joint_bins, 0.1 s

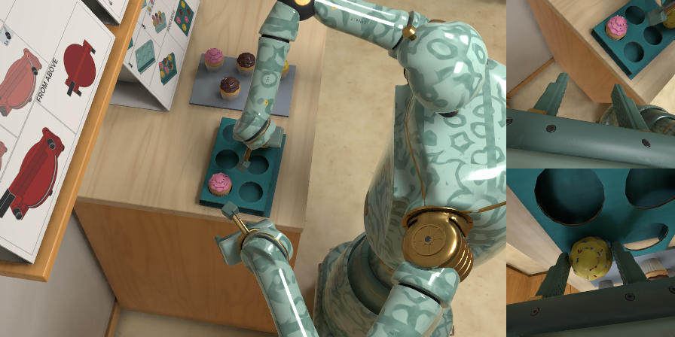R joints 116 8 -131 102 -106 95 -33, 423 -145 53, -5 -49 -87, 100 -7 -2, 57. L joints 66 66 -55 132 -122 75 -14, 442 177 159, 36 -51 -79, -82 -58 0, 60. Torso joints 314. Base. Camera 354 730 1326, 5 -52 -85, -99 -14 2

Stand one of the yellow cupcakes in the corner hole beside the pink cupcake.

128 128 128 128 128 128 128 124 128 128 128 128 128 128 128 139 128 128 128 128
